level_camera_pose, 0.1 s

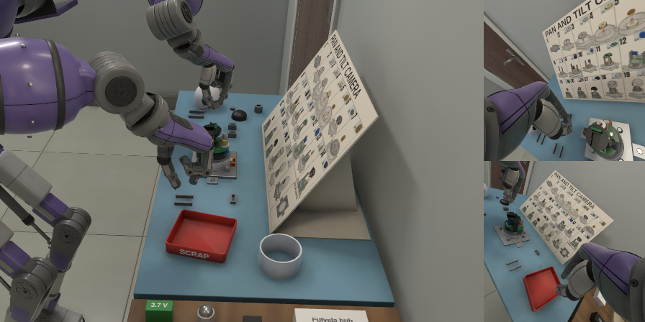R -66 481 667, 0 100 0, 91 0 42, 5, tips 15 32 124, 16 61 125, 7 44 74, -10 40 66. L -29 496 989, 0 100 0, -76 0 -65, 4, tips 15 -33 124, 16 -59 125, 7 -45 62, -10 -43 56. Base. Camera 633, 3 55 83, 100 -6 0
R483620417500600500591500542005t500500500i500500500m500500500r500500500 L493624497500600500424500435004t500500500i500500500m500500500r500500500 B500500500

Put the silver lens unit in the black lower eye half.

Rm500500499 L492624494500600500436500424000t501492498i501507498
